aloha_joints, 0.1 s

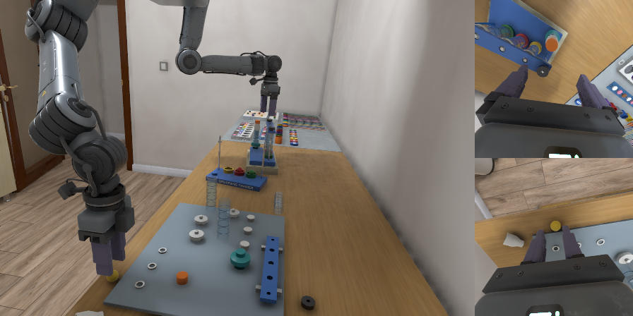R joints -33 14 40 77 -48 -46 8, 84 -529 50, 1 1 -100, -1 100 1, 34. L joints -14 -6 25 112 3 -97 -4, 310 386 222, 0 0 -100, -42 91 0, 94. Torso joints 710. Base. Camera 375 -958 428, -13 94 -31, 99 16 6
[-0.244, -0.106, 0.439, 1.957, 0.056, -1.692, -0.069, 1.00, -0.580, 0.247, 0.694, 1.335, -0.829, -0.798, 0.133, 0.36, 0.710, 0.000, 0.000, 0.000]

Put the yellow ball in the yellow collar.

[-0.244, -0.106, 0.438, 1.957, 0.056, -1.692, -0.069, 1.00, -0.576, 0.250, 0.674, 1.320, -0.793, -0.795, 0.116, 0.36, 0.710, 0.000, 0.000, 0.000]
